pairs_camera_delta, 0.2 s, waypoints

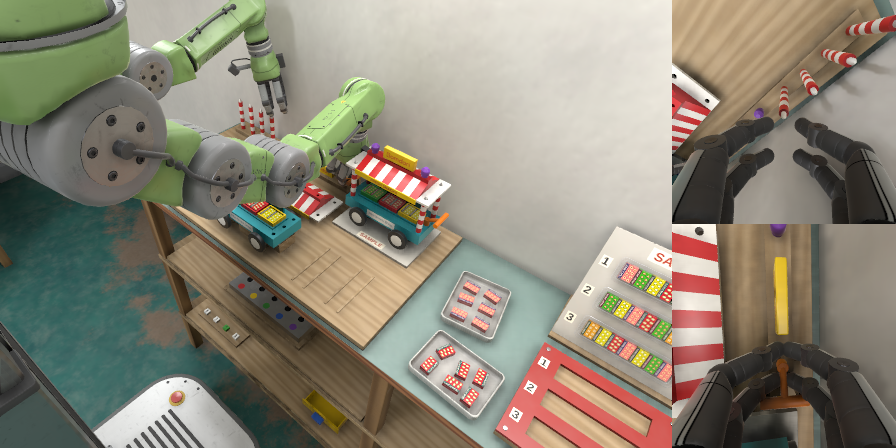R 19 -125 1115, -13 52 85, 64 -60 47, 0, tips 19 -6 146, 18 6 146, -18 8 147, -18 -10 147. L -156 -310 1170, 17 70 69, -10 -68 72, 20, tips 18 18 147, 18 -18 147, -18 -18 146, -18 18 147. Base. Camera 732, 4 -72 -69

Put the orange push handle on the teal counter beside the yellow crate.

R: position x=+0 y=+0 z=-1 grip=+1 thumb thumb_x=+0 thumb_y=+1 thumb_z=-1 index index_x=+0 index_y=-2 index_z=-1 middle middle_x=+0 middle_y=-7 middle_z=-3 ring ring_x=+0 ring_y=+7 ring_z=-3 | L: position x=+0 y=+0 z=+0 grip=-1 index index_x=+0 index_y=+0 index_z=+0 middle middle_x=+0 middle_y=-1 middle_z=+0 ring ring_x=+0 ring_y=+0 ring_z=+0 | base forward=+0 left=+0 turn_left=+0.0
